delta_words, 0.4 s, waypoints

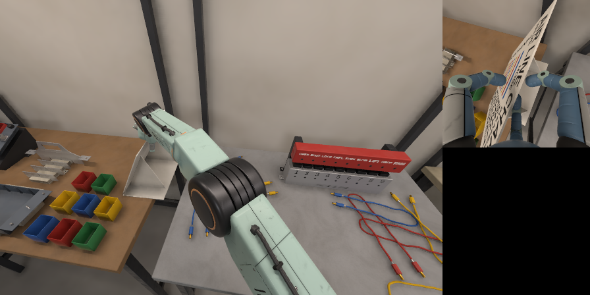R -292 463 600, -35 72 60, 85 51 -12, 36, tips 0 -27 133, 21 13 132, -22 13 133. Base. Camera 1561, 0 66 75, 100 0 0

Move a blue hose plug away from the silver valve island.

R right 34 up 64 near 13 open 1t500500500i501500500m499500500
